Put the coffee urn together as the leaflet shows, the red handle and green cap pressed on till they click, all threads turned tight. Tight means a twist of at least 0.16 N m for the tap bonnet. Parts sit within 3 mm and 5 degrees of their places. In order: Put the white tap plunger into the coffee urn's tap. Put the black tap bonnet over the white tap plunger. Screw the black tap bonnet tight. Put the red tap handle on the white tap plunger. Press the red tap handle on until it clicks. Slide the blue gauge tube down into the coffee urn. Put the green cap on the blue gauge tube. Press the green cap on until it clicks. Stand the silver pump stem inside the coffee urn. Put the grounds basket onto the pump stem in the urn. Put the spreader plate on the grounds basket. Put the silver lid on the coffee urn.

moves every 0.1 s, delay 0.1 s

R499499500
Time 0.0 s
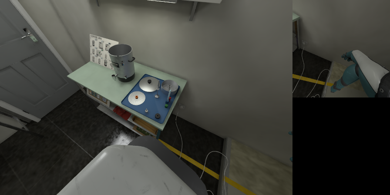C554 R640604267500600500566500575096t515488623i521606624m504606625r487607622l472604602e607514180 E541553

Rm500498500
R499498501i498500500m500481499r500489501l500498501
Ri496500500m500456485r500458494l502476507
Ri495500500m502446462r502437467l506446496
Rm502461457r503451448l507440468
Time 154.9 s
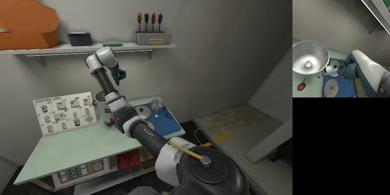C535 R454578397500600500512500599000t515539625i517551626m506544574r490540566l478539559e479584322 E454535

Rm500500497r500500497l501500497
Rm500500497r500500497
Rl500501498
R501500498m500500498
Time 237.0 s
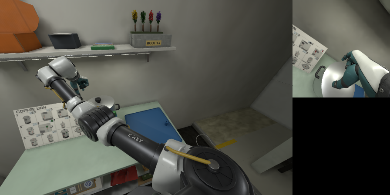C535 R398586379499600500469500595055t515499624i515594625m506544574r490540566l479539560e460569305 E454535

hold
hold
hold
hold
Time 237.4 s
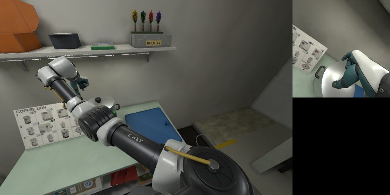C535 R398586379499600500469500595055t515499624i515594625m506544574r490540566l479539560e460569305 E454535

hold
hold
hold
hold
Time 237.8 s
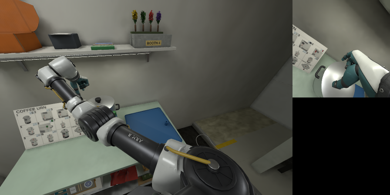C535 R398586379499600500469500595055t515499624i515594625m506544574r490540566l479539560e460569305 E454535

done
